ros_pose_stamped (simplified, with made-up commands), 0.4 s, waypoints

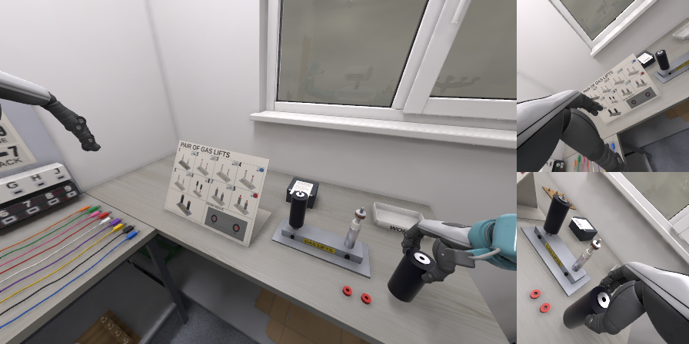R 509 -267 159, 0 0 -100, 100 -1 0, 42, tips 16 17 124, 24 75 125, 6 74 125. L 380 364 398, 0 0 -100, -100 0 0, 96, tips 15 12 123, 21 -106 124, 4 -106 125. Base. Head 12 29. Camera 219 19 500, 86 18 -48, 21 -98 0
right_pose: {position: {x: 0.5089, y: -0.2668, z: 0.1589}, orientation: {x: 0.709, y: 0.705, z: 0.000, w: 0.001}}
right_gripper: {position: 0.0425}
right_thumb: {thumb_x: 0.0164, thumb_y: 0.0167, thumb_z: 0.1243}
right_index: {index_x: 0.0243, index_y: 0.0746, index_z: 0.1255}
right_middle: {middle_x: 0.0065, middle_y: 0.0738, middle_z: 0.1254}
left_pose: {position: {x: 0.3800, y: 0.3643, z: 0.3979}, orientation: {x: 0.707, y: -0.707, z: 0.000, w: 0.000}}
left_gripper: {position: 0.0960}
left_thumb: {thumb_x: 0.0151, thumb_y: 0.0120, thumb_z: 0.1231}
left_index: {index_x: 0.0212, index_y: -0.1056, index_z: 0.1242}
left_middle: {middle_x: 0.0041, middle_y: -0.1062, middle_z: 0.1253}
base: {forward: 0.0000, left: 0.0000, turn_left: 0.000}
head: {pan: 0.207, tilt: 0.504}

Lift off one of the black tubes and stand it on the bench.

right_pose: {position: {x: 0.5085, y: -0.2669, z: 0.1146}, orientation: {x: 0.707, y: 0.707, z: 0.001, w: 0.001}}
right_gripper: {position: 0.0285}
right_thumb: {thumb_x: 0.0164, thumb_y: 0.0357, thumb_z: 0.1203}
right_index: {index_x: 0.0230, index_y: 0.0644, index_z: 0.1235}
right_middle: {middle_x: 0.0063, middle_y: 0.0660, middle_z: 0.1233}
left_pose: {position: {x: 0.3796, y: 0.3643, z: 0.3980}, orientation: {x: 0.707, y: -0.707, z: 0.000, w: 0.000}}
base: {forward: -0.0002, left: -0.0003, turn_left: -0.001}
